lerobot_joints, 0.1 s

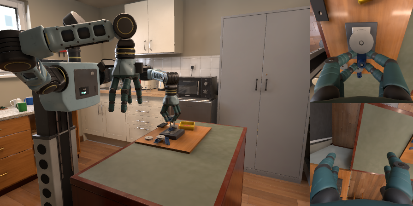R joints 128 59 -113 90 -71 101 119, 481 -339 1144, 0 0 -100, 0 100 0, 112, tips 19 -66 131, 19 66 131, -19 66 131, -19 -66 131. L joints 92 36 -95 88 -88 86 37, 520 151 972, 0 0 -100, 97 -25 0, 16, tips 19 17 130, 19 -16 130, -19 -15 130, -19 17 130. Torso joints 719. Base. Camera 730 -904 1253, -27 95 -18, 96 27 -1
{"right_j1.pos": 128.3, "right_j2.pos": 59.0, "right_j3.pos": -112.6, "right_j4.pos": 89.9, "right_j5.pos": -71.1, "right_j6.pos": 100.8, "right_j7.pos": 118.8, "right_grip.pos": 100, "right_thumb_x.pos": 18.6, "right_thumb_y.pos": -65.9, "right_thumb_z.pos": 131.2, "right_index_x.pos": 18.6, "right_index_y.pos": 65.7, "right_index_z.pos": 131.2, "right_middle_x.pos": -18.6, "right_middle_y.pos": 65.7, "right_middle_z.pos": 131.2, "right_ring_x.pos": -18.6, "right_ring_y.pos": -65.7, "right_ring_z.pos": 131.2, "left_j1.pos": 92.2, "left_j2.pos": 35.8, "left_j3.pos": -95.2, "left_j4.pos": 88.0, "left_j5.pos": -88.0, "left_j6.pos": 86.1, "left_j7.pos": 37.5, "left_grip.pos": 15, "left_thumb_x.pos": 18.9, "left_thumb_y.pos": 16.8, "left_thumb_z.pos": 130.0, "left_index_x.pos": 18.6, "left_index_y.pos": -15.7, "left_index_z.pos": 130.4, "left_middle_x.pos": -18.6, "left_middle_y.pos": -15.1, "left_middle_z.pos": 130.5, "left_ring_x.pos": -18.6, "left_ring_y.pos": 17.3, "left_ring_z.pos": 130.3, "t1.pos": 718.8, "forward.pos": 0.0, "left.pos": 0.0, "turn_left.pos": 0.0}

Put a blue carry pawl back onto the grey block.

{"right_j1.pos": 128.3, "right_j2.pos": 58.9, "right_j3.pos": -112.6, "right_j4.pos": 89.8, "right_j5.pos": -71.0, "right_j6.pos": 100.8, "right_j7.pos": 118.8, "right_grip.pos": 100, "right_thumb_x.pos": 18.6, "right_thumb_y.pos": -65.8, "right_thumb_z.pos": 131.2, "right_index_x.pos": 18.6, "right_index_y.pos": 65.7, "right_index_z.pos": 131.2, "right_middle_x.pos": -18.6, "right_middle_y.pos": 65.7, "right_middle_z.pos": 131.2, "right_ring_x.pos": -18.6, "right_ring_y.pos": -65.7, "right_ring_z.pos": 131.2, "left_j1.pos": 92.1, "left_j2.pos": 35.9, "left_j3.pos": -95.3, "left_j4.pos": 88.2, "left_j5.pos": -88.1, "left_j6.pos": 86.0, "left_j7.pos": 37.7, "left_grip.pos": 1, "left_thumb_x.pos": 18.9, "left_thumb_y.pos": 5.7, "left_thumb_z.pos": 126.0, "left_index_x.pos": 18.6, "left_index_y.pos": 3.8, "left_index_z.pos": 121.4, "left_middle_x.pos": -18.6, "left_middle_y.pos": 3.7, "left_middle_z.pos": 121.8, "left_ring_x.pos": -18.6, "left_ring_y.pos": -2.3, "left_ring_z.pos": 121.5, "t1.pos": 718.6, "forward.pos": -0.2, "left.pos": 0.2, "turn_left.pos": 0.0}
